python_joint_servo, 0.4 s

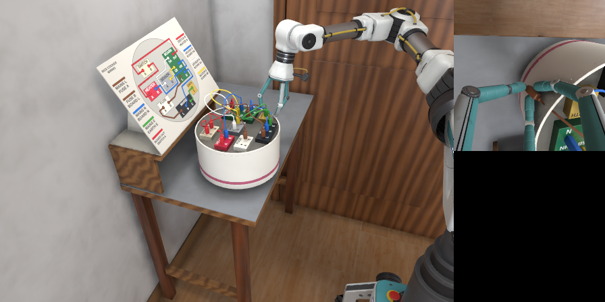R joints 122 75 -103 118 102 -77 -15, 580 -328 860, 15 24 -96, 52 81 29, 14, tips 0 -13 200, 12 7 200, -11 7 200. Torso joints 197. Base. Camera 339 714 1553, 29 -73 -61, -94 -32 -7
arm.servo_j([2.136, 1.301, -1.805, 2.062, 1.778, -1.349, -0.255])
arm.gripper.move(0.014)
arm.move_thumb(0.000, -0.013, 0.200)
arm.move_index(0.012, 0.007, 0.200)
arm.move_middle(-0.011, 0.007, 0.200)
torso.move(0.197)
base.move(0.000, 0.000, 0.000)

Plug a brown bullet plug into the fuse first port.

arm.servo_j([2.133, 1.303, -1.805, 2.062, 1.777, -1.347, -0.256])
arm.gripper.move(0.000)
arm.move_thumb(0.000, 0.001, 0.195)
arm.move_index(-0.004, -0.003, 0.193)
arm.move_middle(0.005, -0.003, 0.193)
